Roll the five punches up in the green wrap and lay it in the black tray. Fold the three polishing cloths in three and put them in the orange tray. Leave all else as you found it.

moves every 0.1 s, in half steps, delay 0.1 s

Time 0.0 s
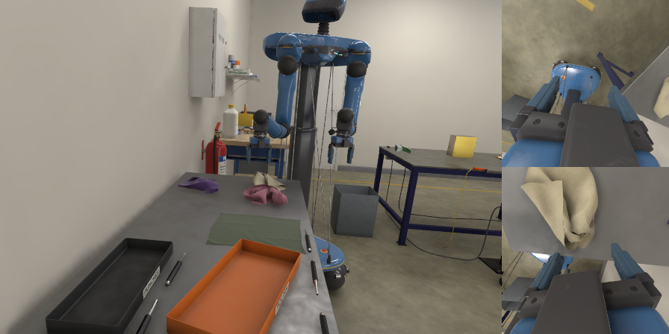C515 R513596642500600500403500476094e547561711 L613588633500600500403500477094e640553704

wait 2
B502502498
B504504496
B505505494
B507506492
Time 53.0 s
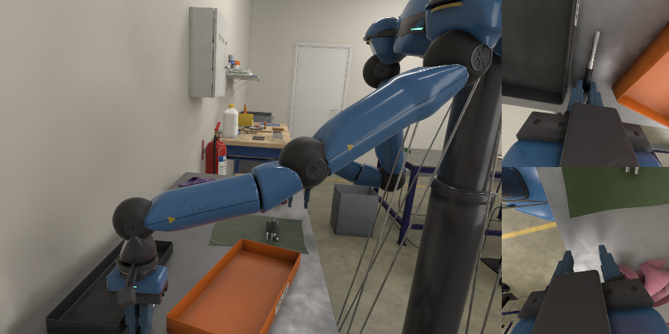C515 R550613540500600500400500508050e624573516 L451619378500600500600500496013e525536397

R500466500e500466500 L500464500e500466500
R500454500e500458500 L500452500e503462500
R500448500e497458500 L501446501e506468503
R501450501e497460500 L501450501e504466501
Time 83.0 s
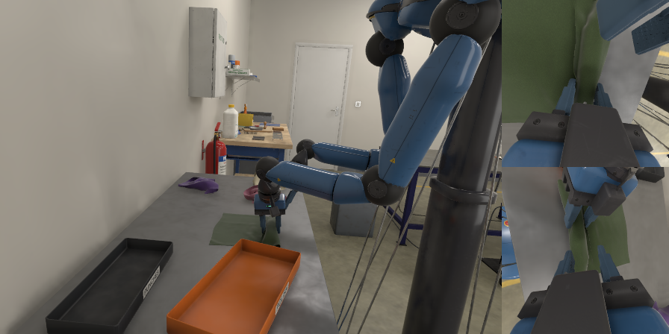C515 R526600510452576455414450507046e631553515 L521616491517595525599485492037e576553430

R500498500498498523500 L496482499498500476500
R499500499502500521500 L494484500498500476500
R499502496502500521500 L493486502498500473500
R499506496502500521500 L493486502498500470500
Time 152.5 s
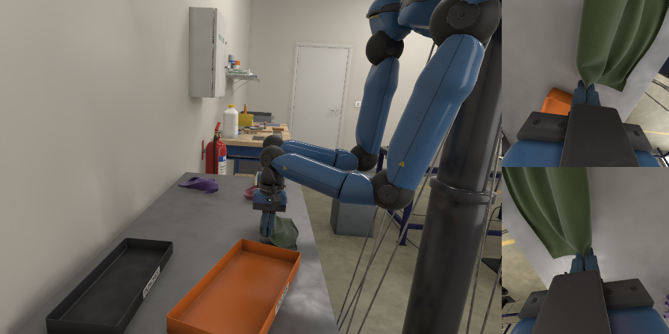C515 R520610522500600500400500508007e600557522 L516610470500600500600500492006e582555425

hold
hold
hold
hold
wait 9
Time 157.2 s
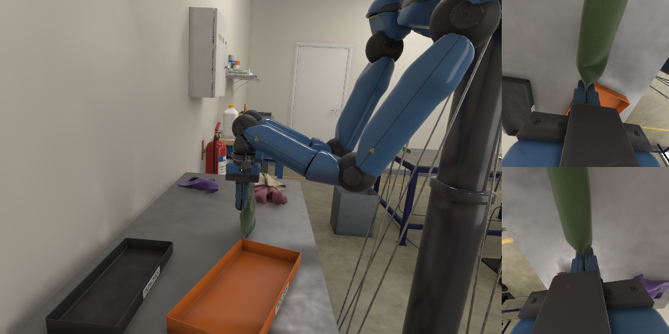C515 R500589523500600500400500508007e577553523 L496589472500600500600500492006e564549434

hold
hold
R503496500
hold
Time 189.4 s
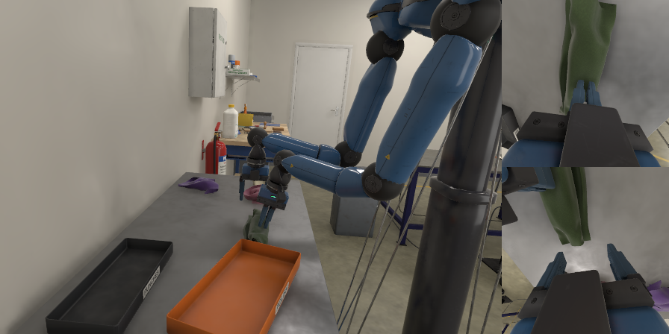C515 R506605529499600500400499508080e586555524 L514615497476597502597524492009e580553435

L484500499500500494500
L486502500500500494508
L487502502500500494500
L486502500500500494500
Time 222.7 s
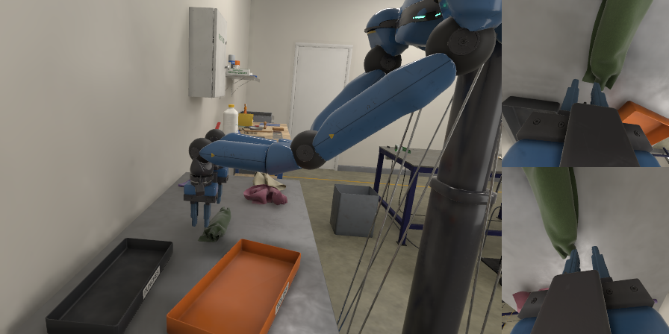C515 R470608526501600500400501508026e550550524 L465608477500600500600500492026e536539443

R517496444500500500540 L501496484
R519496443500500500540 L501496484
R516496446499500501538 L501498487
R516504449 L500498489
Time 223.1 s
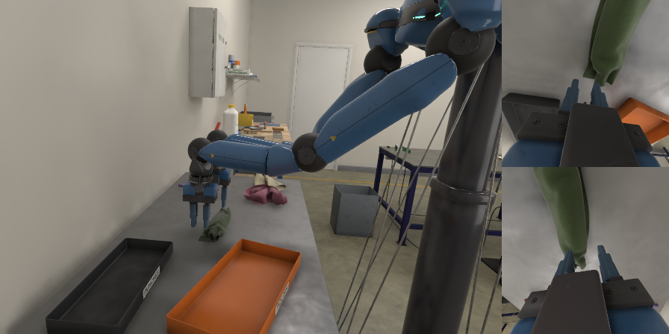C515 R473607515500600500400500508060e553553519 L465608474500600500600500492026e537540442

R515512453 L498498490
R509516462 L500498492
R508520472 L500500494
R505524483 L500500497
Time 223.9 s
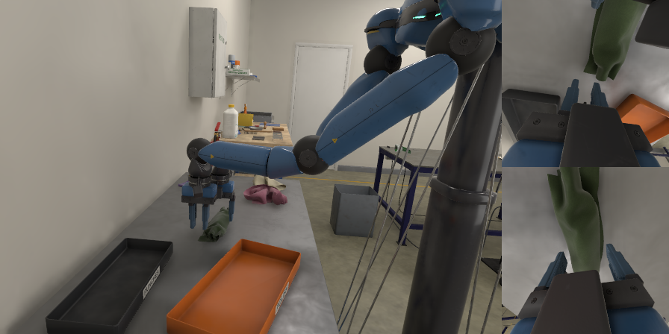C515 R476615504500600499400500508077e555554516 L465607472500600500600500492026e537541441

R500514500
R500506500
hold
hold
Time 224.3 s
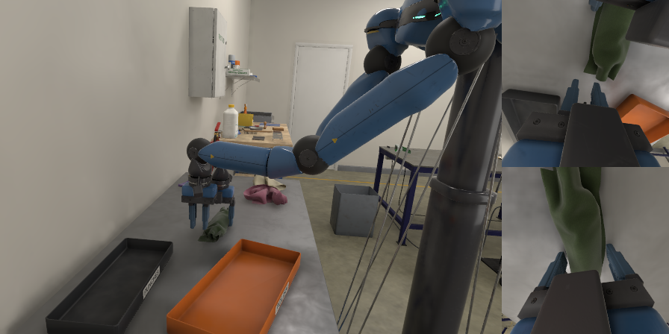C515 R476618504500600499400500508077e555554516 L465607472500600500600500492026e537541441

hold
hold
L503498500
hold
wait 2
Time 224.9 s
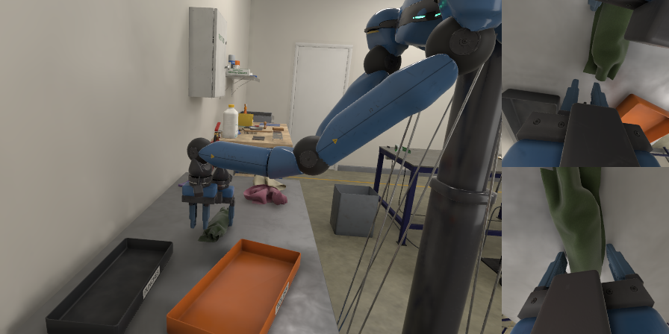C515 R476618504500600499400500508077e555554516 L465607472500600500600500492026e538541441

R503500500500500500496 L500498500
R504500499500500500492
R504500499
R506500500500500500492
hold
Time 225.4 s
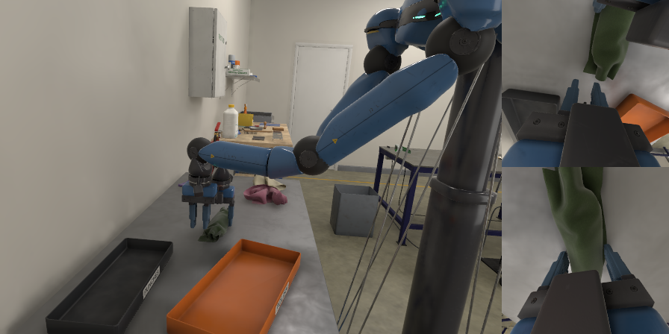C515 R477619504500600499400500508064e556554516 L465607472500600500600500492026e538541441

R506498500500500500495
hold
R506500500500500500496
R506500500
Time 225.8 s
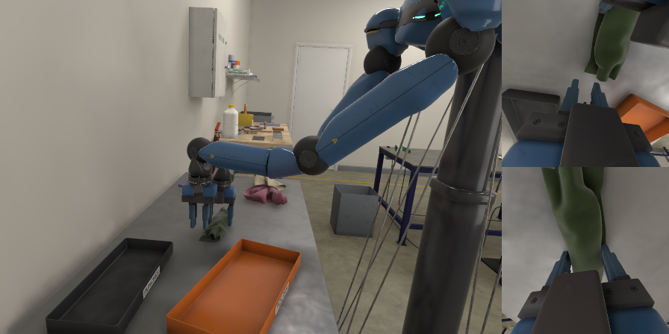C515 R478618504500600499400500508056e557555516 L465607472501600500600499492026e538541441

R506500500501500499496
R506500500
R504500499
hold
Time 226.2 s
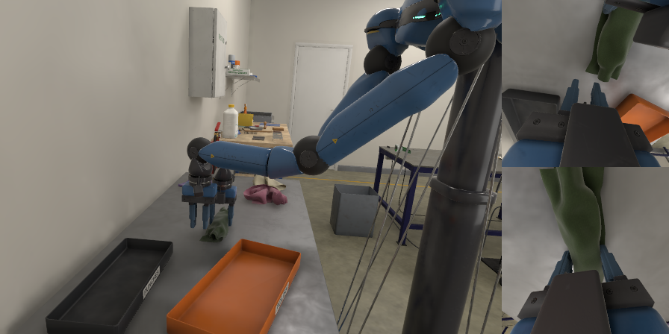C515 R479618504500600500400500508054e557555516 L465607472500600500600500492026e538541441

hold
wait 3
R503498500500500508496
R506496500500500517492
R506494500500500520500
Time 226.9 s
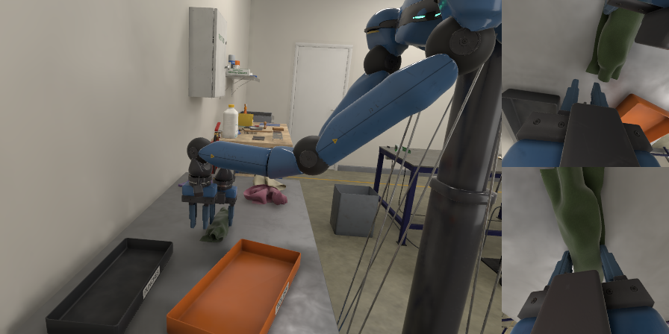C515 R479618504496600500400496508054e562558516 L465607472501600500600499492026e538541441

R504494499502500518490
R504496499502500518500
R506500500502500518496
R503500500502500518500
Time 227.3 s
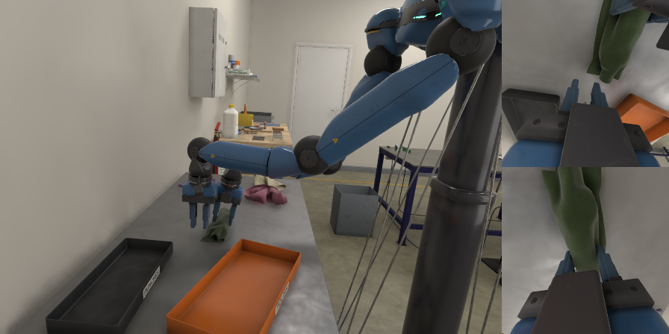C515 R480617504483599501402483508044e568561516 L465607472500600500600500492026e538541441

R501500501502500518497
R503498500500500517500
R504498499500500514497
R503498500500500508500
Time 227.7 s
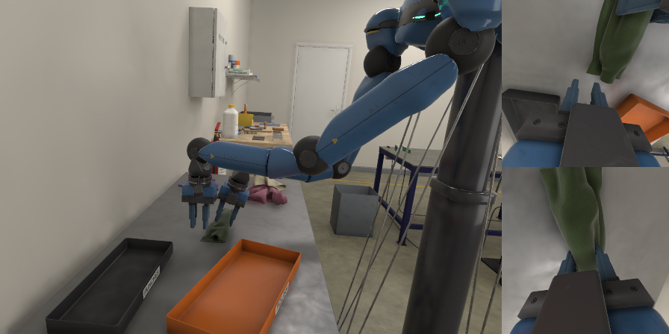C515 R480617504470595502405470508039e577564517 L465607472501600500600499492026e538541441

R503500500
hold
R500500500
hold
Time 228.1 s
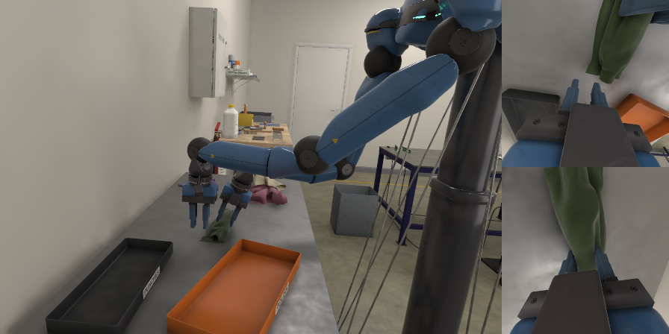C515 R481617504466594502406466508036e579565518 L465607472500600500600500492026e538541441

hold
hold
hold
hold
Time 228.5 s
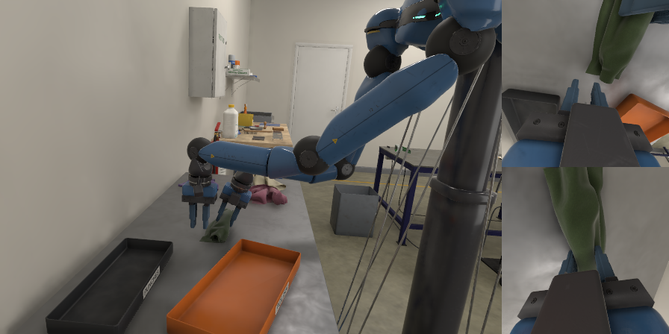C515 R481617504466594502406466508036e579565518 L465607472500600500600500492026e538541441

hold
hold
hold
hold
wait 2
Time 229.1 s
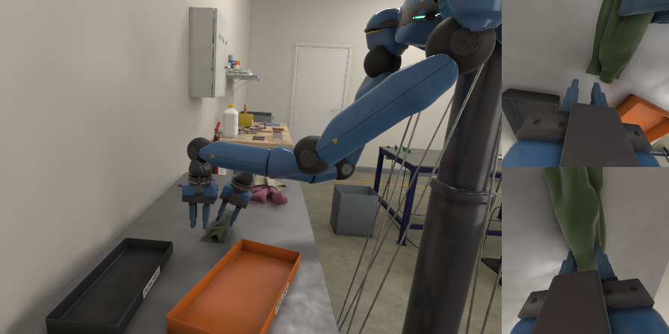C515 R481617504466594502406466508036e579565518 L465607472500600500600500492026e538541441

hold
hold
hold
hold
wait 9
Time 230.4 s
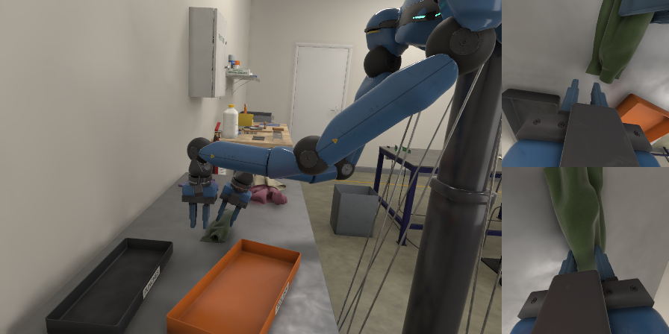C515 R481617504466594502406466508036e579565518 L465607472500600500600500492026e538541441

hold
hold
hold
hold
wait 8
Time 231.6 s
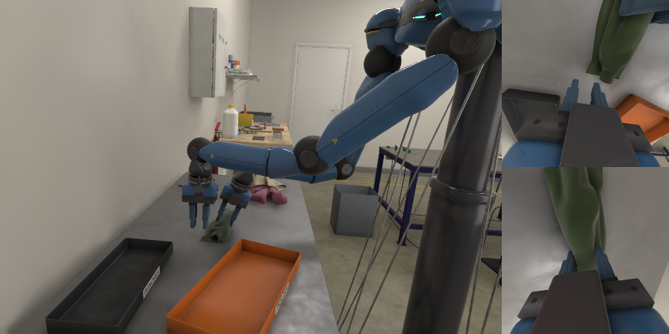C515 R481617504466594502406466508036e579565518 L465607472500600500600500492026e538541441

hold
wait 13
R500498500500500500512
R497498500501500499500
R497494500501500496500
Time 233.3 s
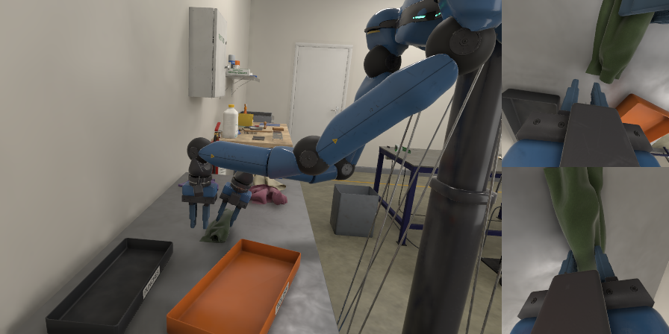C515 R481617504466594502406466508036e579565518 L465607472500600500600500492026e538541441

R497492500501500496500
R500482500500500494500
R500470500498500490500
R499466499500500486500
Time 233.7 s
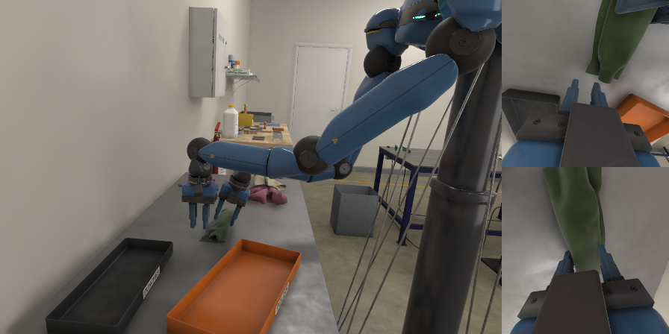C515 R481614504471596502405471508048e575564517 L465607472500600500600500492026e538541441

R499472496500500483460
R487482493498500479460
R477492492498500473460
R467496491498500473500
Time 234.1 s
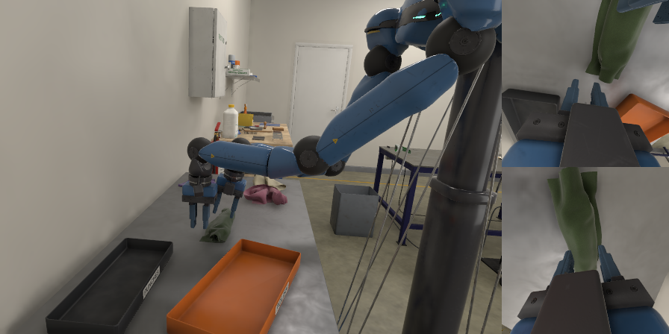C515 R479609503485599502402484508048e564559515 L465607472500600500600500492026e538541441

R463498492498500473500
R467506494498500476500
R473514496498500482460
R482522496498500487500
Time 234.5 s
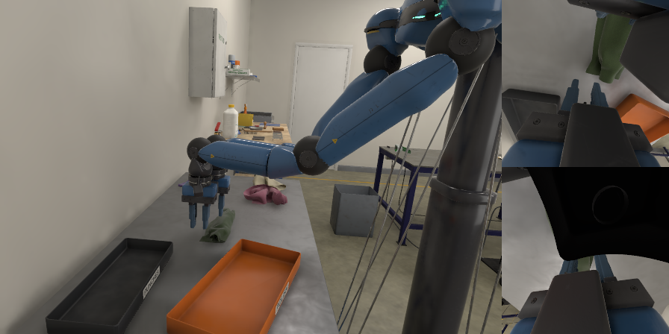C515 R472609501502600500400502508027e550550514 L465607472500600500600500492026e538541441

R486524497500502492500
R493524499
R499520499499500499500
R503518500
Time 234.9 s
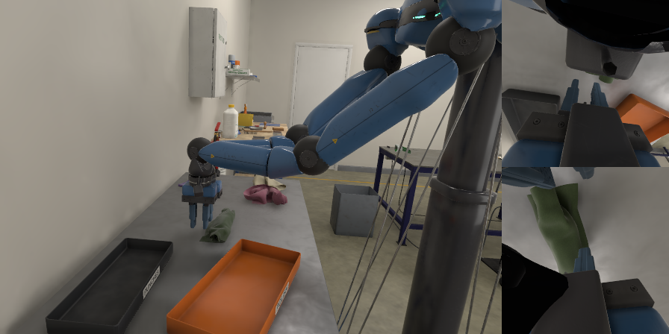C515 R469615501510600500401510509000e541542513 L465607472500600500600500492026e538541441

R501516501
R501514501
R500508500
hold
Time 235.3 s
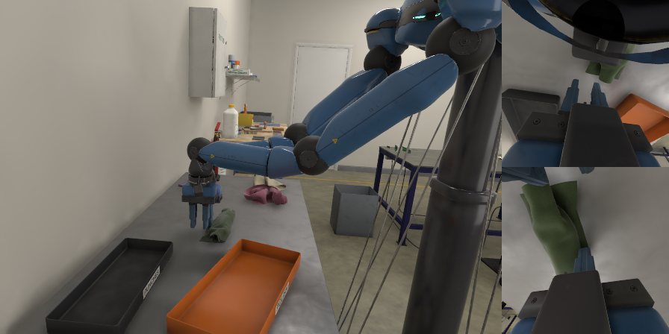C515 R469618501510599499401510508000e540541513 L465607472500600500600500492026e538541441

R501500499
hold
hold
hold
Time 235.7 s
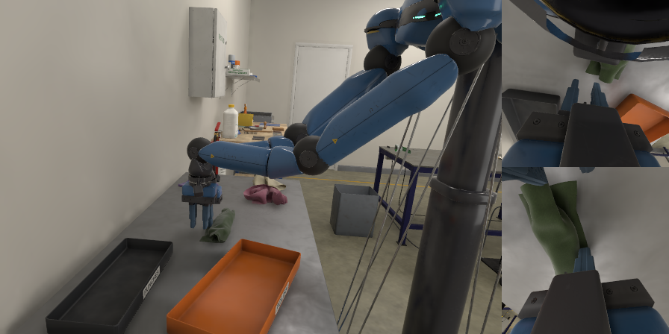C515 R469619501510599499401510508000e540541513 L465607472500600500600500492026e538541441

R500504500
R501508501
R503510500
R503512500
hold
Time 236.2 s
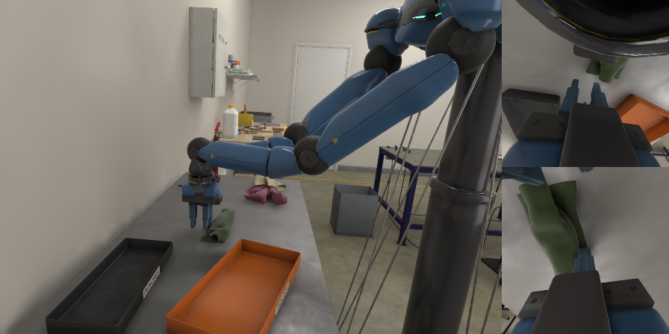C515 R469619501510600499401510508000e539541513 L465607472500600500600500492026e538541441

R503510500
hold
R503510500501500499507
hold
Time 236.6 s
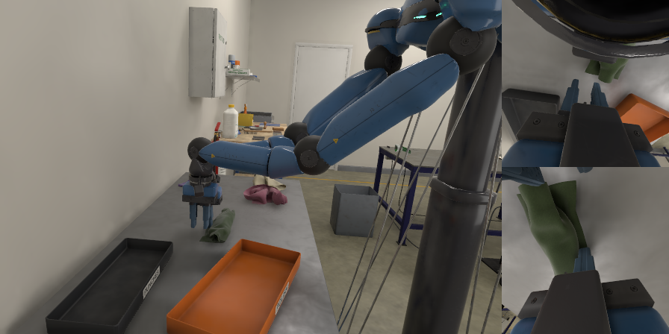C515 R469619501510600499401510508000e539541513 L465607472500600500600500492026e538541441

hold
hold
R504512501500500500506
R504510501
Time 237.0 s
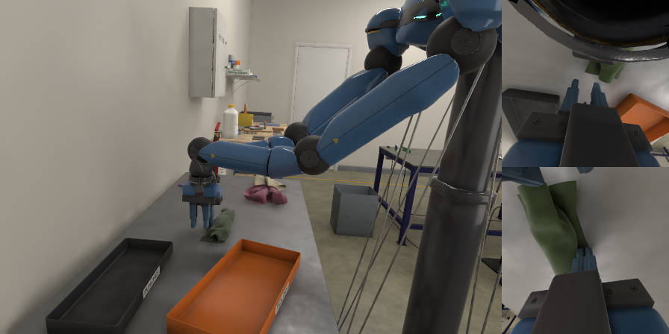C515 R469619501510600500401510509004e539540513 L465607472500600500600500492026e538541441

R507510501499500499504
R508510500
R508512500501500499504
R510512501
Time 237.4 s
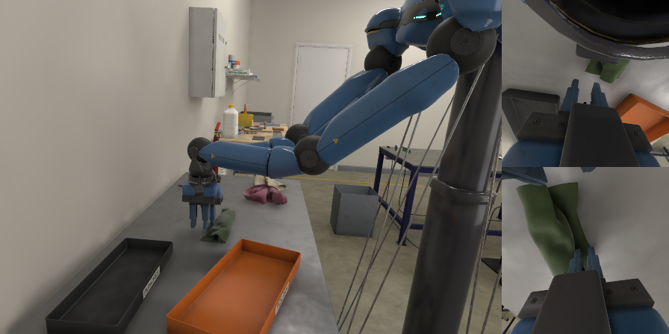C515 R469619501509600499401509508015e541542513 L465607472500600500600500492026e538541441

R510512501500500497504
R511512500
R510512501500500497505
R511512500
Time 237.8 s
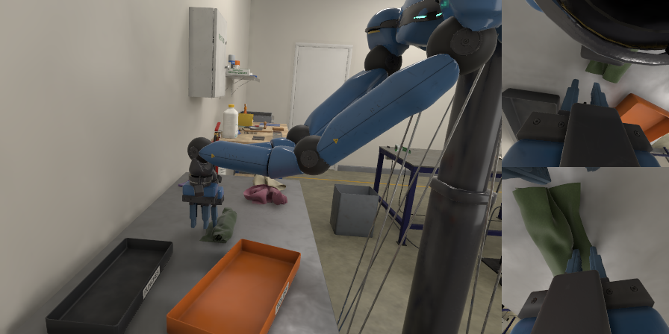C515 R470619500509600499401509509019e542543513 L465607472500600500600500492026e538541441

R510512501500500497504
R513512501
R510512501500500497504
R511512500
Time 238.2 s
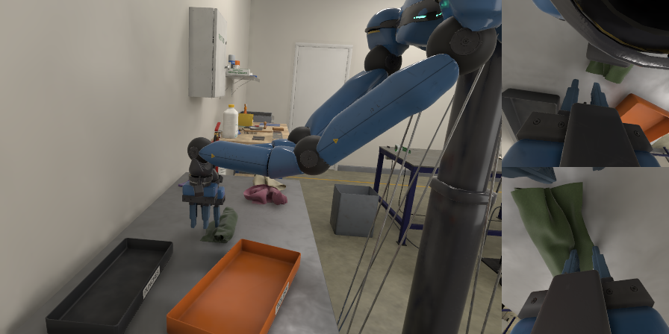C515 R471619500509600499401509508031e543545513 L465607472500600500600500492026e538541441

R510512501500500497505
R513512501
R510510501500500497505
R513510501
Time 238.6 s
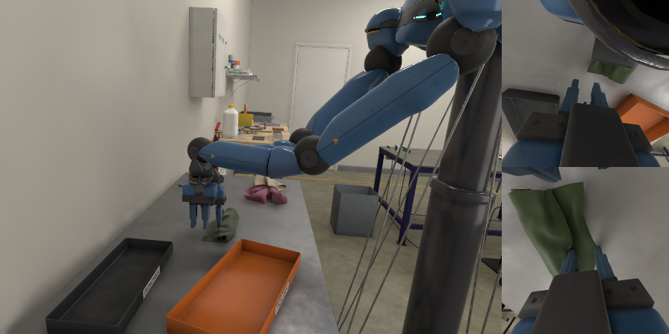C515 R472619500509600499401509508035e544545513 L465607472500600500600500492026e538541441

R511510500
R511512500
R511510500
hold
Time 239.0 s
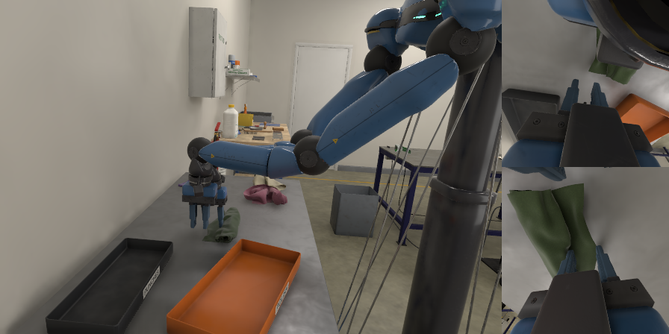C515 R473619500509600499401509508040e545546513 L465607472500600500600500492026e538541441

hold
R507512501
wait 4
R507514501
hold
R507514501500500497504
hold
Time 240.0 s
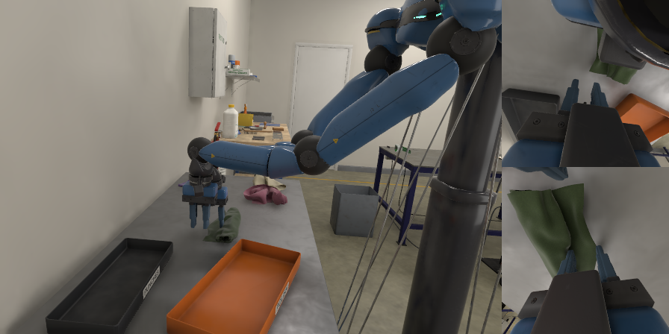C515 R473619500509600499401509508040e546547513 L465607472500600500600500492026e538541441

hold
R507514501
R507514501500500497505
R510514501
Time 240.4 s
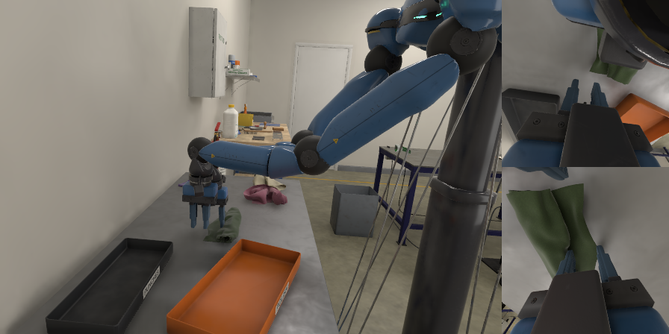C515 R474619500508600499401508508042e546547513 L465607472500600500600500492026e538541441

R511512500501500499506
R513514501
R513512501500500497503
R514512500500500497500
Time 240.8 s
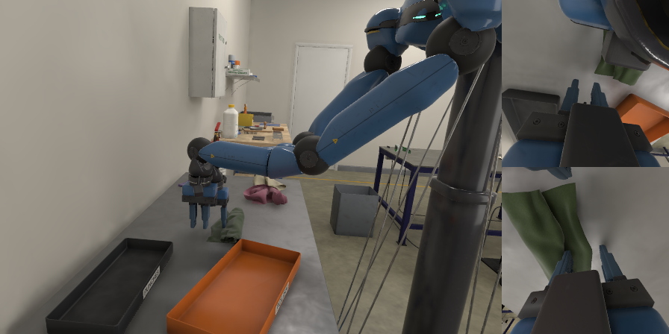C515 R474619500507600500401507509052e548548513 L465607472500600500600500492026e538541441

R513514501500500497503
R514514500
R513514501500500494504
R514514500500500494500
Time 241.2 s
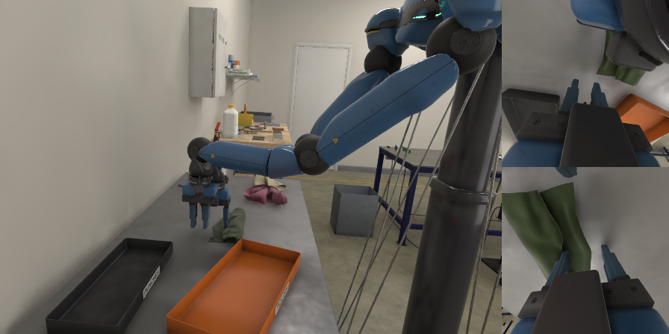C515 R475619500505600500401505509059e549550513 L465607472500600500600500492026e538541441

R513514501500500497503
R514514500
R513514501500500494503
R514514500
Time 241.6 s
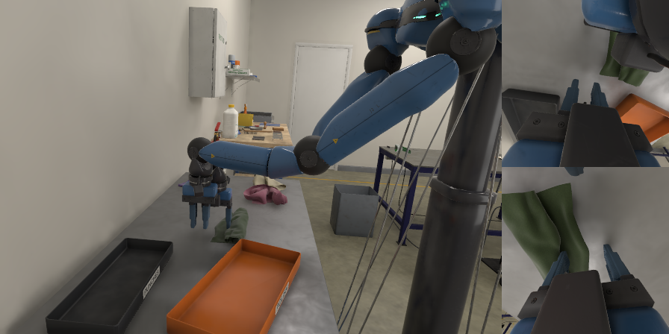C515 R476619500504600500400504509067e552551514 L465607472500600500600500492026e538541441

R513514501500500494504
R514514500
R513514501500500494500
R514514500
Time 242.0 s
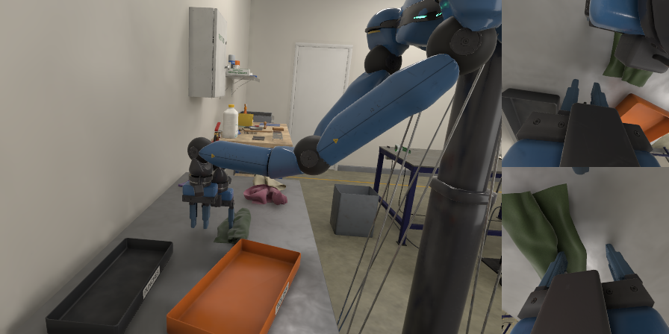C515 R477620500503600500400503509075e553552514 L465607472500600500600500492026e538541441

R514514500
hold
hold
R514514500
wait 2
R513506501
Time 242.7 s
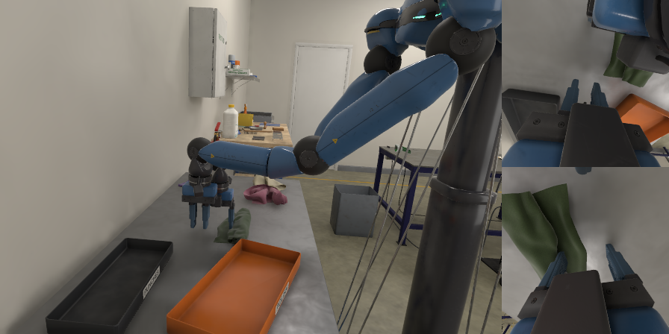C515 R477620500502600500400502509075e554553514 L465607472500600500600500492026e538541441

R514498503500500492460
R517496502500500492460
R518496504498500493460
R523498505500500494500
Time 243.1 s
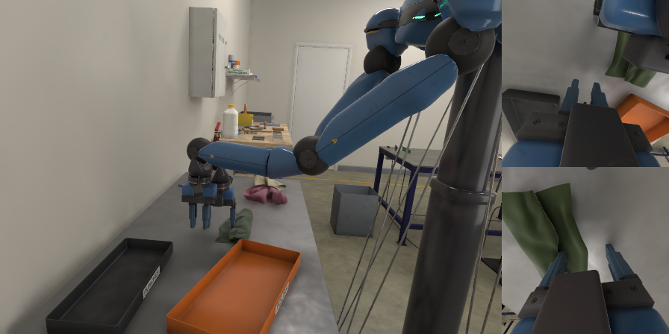C515 R480619500507600499401507509073e554553514 L465607472501600500600499492026e538541441

R526498505500500497460
R523498502501500499465
R517500502
R507502501
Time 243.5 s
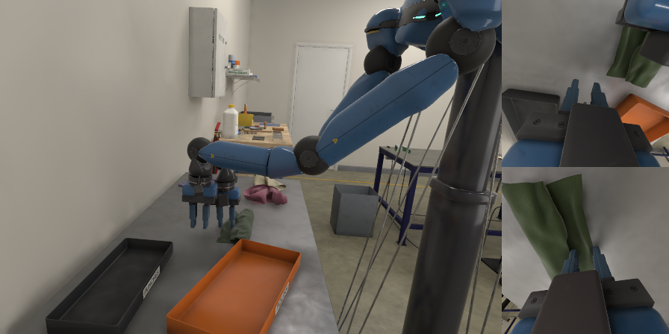C515 R484619501508600500401508509024e558555515 L465607472500600500600500492026e538541441

R503506500499500499500
R500506500
R500504500
hold
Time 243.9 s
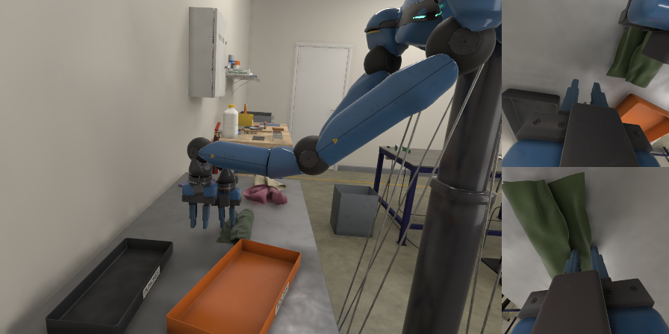C515 R485619501508600499401508509023e558556515 L465607472500600500600500492026e538541441

hold
R500506500
R500508500
R500512500
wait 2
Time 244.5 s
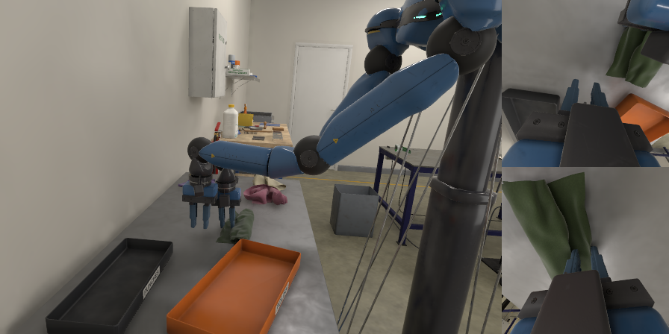C515 R485619501508600499401508509023e558556515 L465607472500600500600500492026e538541441

R500514500
hold
hold
R500514500501500499505
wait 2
